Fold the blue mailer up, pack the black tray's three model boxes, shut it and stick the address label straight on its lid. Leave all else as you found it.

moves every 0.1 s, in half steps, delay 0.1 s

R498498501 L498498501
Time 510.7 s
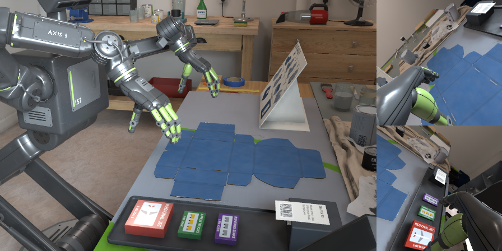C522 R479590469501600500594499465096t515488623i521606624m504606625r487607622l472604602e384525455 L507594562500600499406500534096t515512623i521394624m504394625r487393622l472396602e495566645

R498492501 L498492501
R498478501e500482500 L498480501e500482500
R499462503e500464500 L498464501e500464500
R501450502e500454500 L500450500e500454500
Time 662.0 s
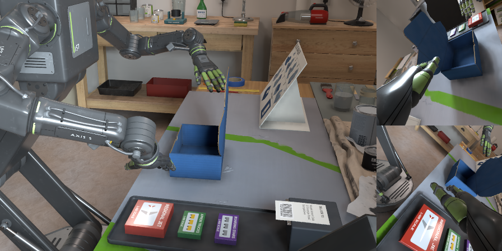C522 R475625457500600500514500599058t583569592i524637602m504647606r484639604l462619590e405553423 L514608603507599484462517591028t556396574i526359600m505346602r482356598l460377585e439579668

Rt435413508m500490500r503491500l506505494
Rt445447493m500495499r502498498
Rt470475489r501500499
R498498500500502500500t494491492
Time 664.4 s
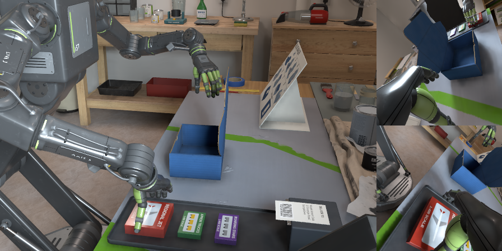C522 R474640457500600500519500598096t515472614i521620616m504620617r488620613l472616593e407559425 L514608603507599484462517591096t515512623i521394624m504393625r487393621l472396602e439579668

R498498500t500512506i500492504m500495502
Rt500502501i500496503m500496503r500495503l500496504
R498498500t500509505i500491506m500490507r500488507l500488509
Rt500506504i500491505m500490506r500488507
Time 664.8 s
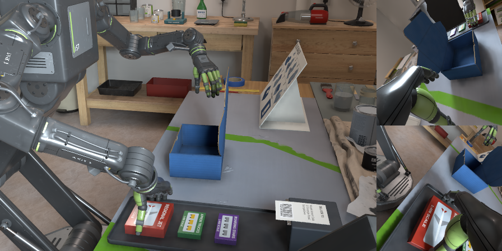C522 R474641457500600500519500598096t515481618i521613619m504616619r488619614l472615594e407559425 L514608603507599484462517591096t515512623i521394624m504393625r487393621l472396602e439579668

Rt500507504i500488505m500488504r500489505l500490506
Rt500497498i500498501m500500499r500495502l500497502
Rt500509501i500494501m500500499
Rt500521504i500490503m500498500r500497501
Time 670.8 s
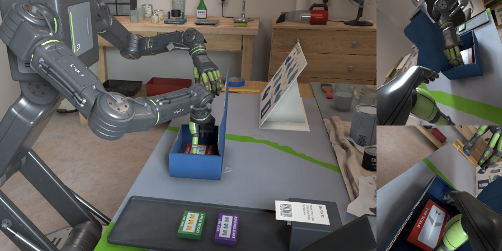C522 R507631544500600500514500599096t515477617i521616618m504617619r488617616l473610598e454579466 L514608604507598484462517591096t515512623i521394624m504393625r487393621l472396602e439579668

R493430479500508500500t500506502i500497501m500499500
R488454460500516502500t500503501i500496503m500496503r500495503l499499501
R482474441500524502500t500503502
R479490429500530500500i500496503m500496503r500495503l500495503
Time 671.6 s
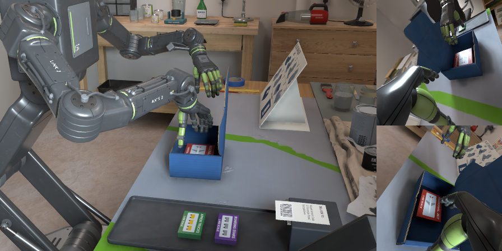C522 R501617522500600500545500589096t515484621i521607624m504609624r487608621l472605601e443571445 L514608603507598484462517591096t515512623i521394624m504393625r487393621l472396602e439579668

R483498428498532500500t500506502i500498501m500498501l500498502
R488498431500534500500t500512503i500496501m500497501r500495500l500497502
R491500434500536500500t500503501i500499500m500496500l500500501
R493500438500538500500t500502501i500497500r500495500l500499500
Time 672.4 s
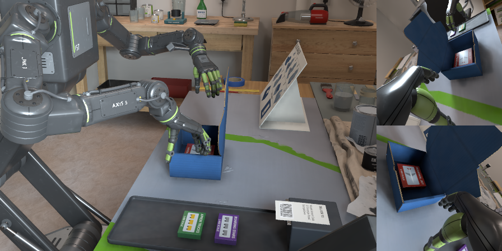C522 R497617494500600500585499553087t515497625i521598626m504600625r488597621l472597606e421565430 L514608603507598484462517591096t515512623i521394624m504393625r487393621l472396602e439579668

R500500438498538500500t500496498
R501502436498538500500t500494498i500499499m500495500r500497500l500499501e476482487
R507506433500538500500t500500499i500498499e479482489
R512512429500538500500t500502500i500501500m500499500
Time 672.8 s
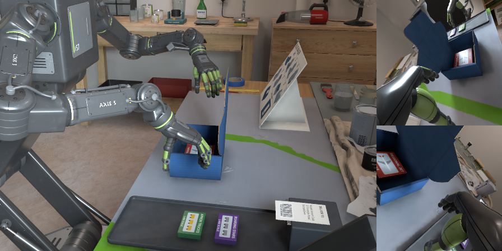C522 R498618480500600500596500527081t515498625i521594626m504594625r488594621l473595607e415561427 L514608603507598484462517591096t515512623i521394624m504393625r487393621l472396602e439580668

R517516424500538500500t500511501i500496501m500497500
R520520419498538500500t500502500i500499500m500499500
R522522419498538500500t500504500i500496500m500498500
R521520425500536500500t500496499i500502499m500501500
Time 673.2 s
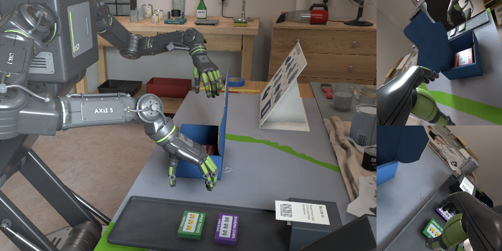C522 R502622463500600500600500499073t515504625i521591626m504592625r488593621l472594607e412560426 L514608603507599484462517591096t515512623i521394624m504393625r487393621l472396602e439579668

R512512454500522498500
R503502485
R498498500498502500500
R499496502
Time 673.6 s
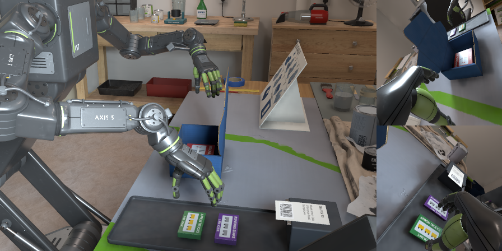C522 R504625455500600500599500485077t515501624i521593625m504593625r488593621l472594607e411561426 L514608603507599484462517591096t515512623i521394624m504393625r487393621l472396602e439579668

hold
R498502500t500501500i500499500m500499500r500499500l500499500
R497530497500502498500
R494556493500506500500l500499501
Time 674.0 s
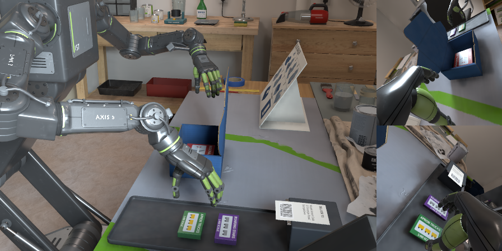C522 R504626455500600500599500485076t515501624i521593625m504592625r488593621l473594607e412561426 L514608603507599484462517591096t515512623i521394624m504393625r487393621l472396602e439579668

R495558495500506500500l500501500
R498546499
R498538500
R498534500
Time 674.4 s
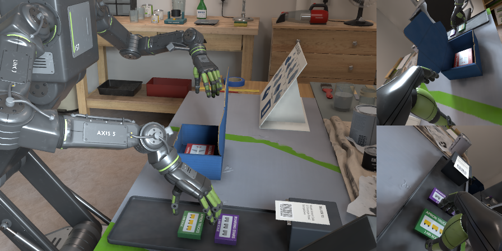C522 R504638454500600500598500482075t515502624i521592625m504592625r488592621l472594607e412567429 L514608603507599484462517591096t515512623i521394624m504393626r487393621l472396602e439579668

R498520500
R498506500
hold
Rt500506500i500493500m500494500r500493500l500497501
Rt500512500i500487500m500488500r500487500l500491502
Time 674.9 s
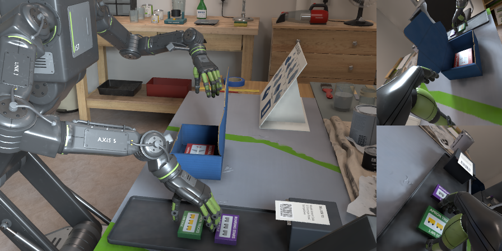C522 R504642454500600500598500482075t515502624i521592625m504591625r488592621l472594607e412569430 L514608603507598484462517591096t515512623i521394624m504393625r487393621l472396602e439579668

Rt500512500i500487500m500488500r500487500l500488502
Rt500511500i500487500m500488500r500488500l500486501
Rt500510500i500495500m500495500r500495500l500489500
Rt500503500i500499500m500501500r500501500l500496500
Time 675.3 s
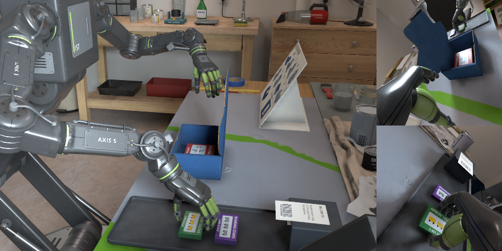C522 R504642454500600500598500482052t515512624i521579625m504579626r488578621l472581610e412569430 L514608603507599484462517591096t515512623i521394624m504393625r487393621l472396602e439579668

Rt500512499i500497500m500500499r500499500
Rt501519497i500492499m500497499
Rt501520497i500490499m500495499
Rt501521496i500487498m500492498l500497500
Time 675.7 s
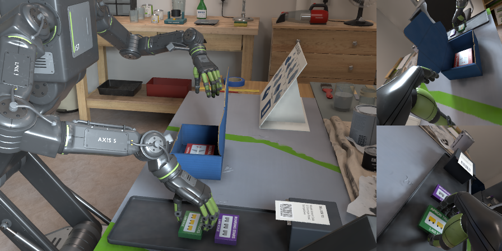C522 R504642454500600500598500482050t516514624i521579626m504579625r487578622l472577610e412569430 L514608603507599484462517591096t515512623i521394624m504393625r487393621l472396602e439579668

Rt500520497i500486498m500491499
Rr500497499
Ri500487498m500492499
hold
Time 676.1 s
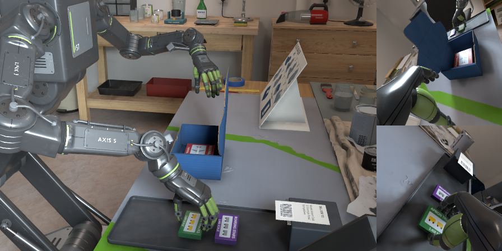C522 R504642454500600500598500482049t516514625i521578625m504578626r487578621l472574610e412569430 L514608603507599484462517591096t515512623i521394624m504393625r487393621l472396602e439579668

hold
hold
R498480500
R499456502
R494426510
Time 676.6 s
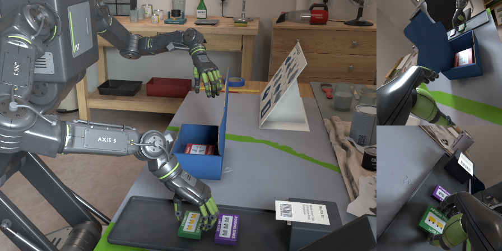C522 R504639454500600500598500482049t516514625i521578625m504578626r487578621l472574610e412567429 L514608603507599484462517591096t515512623i521394624m504393625r487393621l472396602e439579668

R491408521e496460482
R489414540e504470489
R489432558e512490497
R490458580
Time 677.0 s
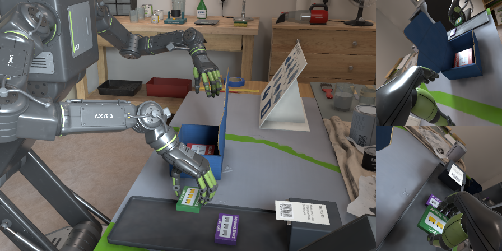C522 R502622460500600500598500482049t516514625i521578625m504578626r487578621l472574610e412562427 L514608603507599484462517591096t515512623i521394624m504393625r487393621l472396602e439579668

R491480599t499521496m501493498
R494492606
R501496607
R505496610500498500500
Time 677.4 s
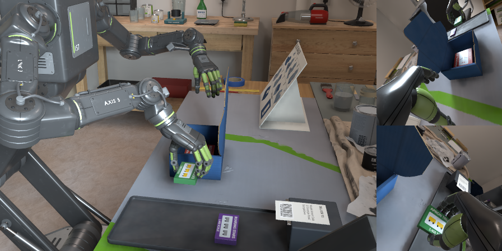C522 R501618478500600500598500481049t515514624i521578625m504578625r487578621l472574610e419568431 L514608603507599484462517591096t515512623i521394624m504393625r487393621l472396602e439580668

R509498609500496500500e570544560
R513498608e571538565
R513498608500498500500e569536574
R513498606500498500500
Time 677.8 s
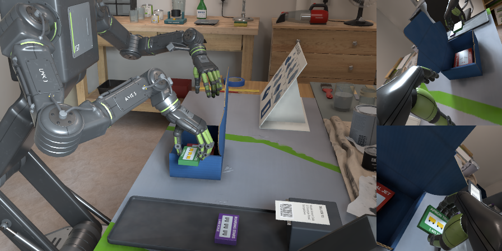C522 R503618502500600500599500483049t515514624i521578625m504578625r487578621l472574610e434578444 L514608603507599484462517591096t515512623i521394624m504393625r487393621l472396602e439580668

R513498608500496500500
R513498608
R515498605
R512500604500498500500e546508588
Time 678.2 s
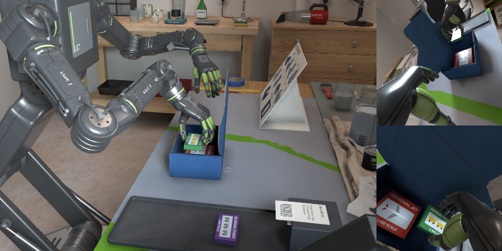C522 R506618526500600500599500485049t515514624i521578625m504578625r487578621l472574610e447585462 L514608604507598484462517591096t515512623i521394624m504393625r487393621l472396602e439580668

R510506594e537502580
R507526566501498498500
R502548536
R499562513
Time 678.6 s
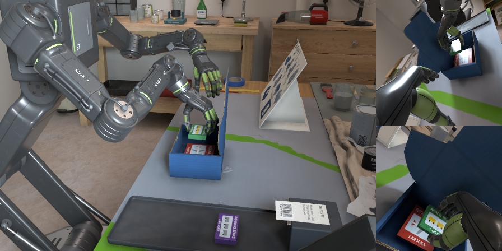C522 R509620546500600499599500486049t515514624i521578625m504578625r487578621l472574610e454587479 L514608604507598484462517591096t515512623i521394624m504393625r487393621l472396602e439579668

R499564502
R497548497
R497530497
R500514498
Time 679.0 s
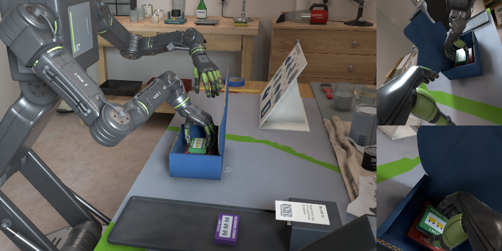C522 R509633548500600500599500486049t515514624i521578625m504578625r487578621l472574610e450591481 L514608603507598484462517591096t515512623i521394624m504393625r487393621l472396602e439580668

Rt501522496r501498500
R498498499
hold
hold
hold
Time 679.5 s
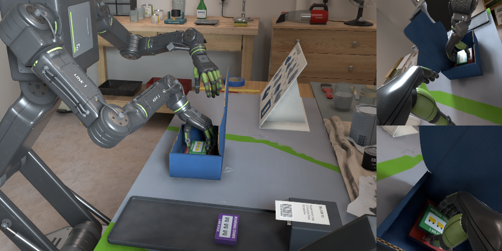C522 R509635548500600500599500486049t515514624i521578625m504578625r488578621l472574610e450592481 L514608604507598484462517591096t515512623i521394624m504393625r487393621l472396602e439580668

R500496498
R499496496
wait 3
Rt501511499i500494499m500497499r500499500
Rt499500500i500499500m500499500r500499500
Rt500498500i500502500m500502500r500502500l500502500
Rt500497500i500504500m500504500r500505500l500505500
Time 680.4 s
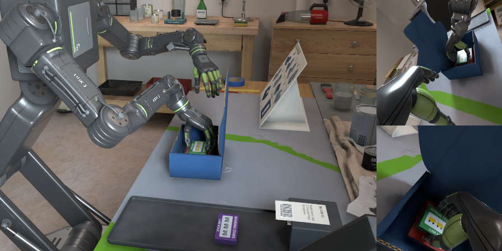C522 R509635547500600500599500486052t515512625i521578625m504578625r488578621l472574610e450592481 L514608604507598484462517591096t515512623i521394624m504393625r487393621l472396602e439580668

Rt500492500i500511500m500511500r500511500l500513500
Rl501513500
Rt500495500i500506500m500506500
Rt500499500i500501500m500501500l500504499
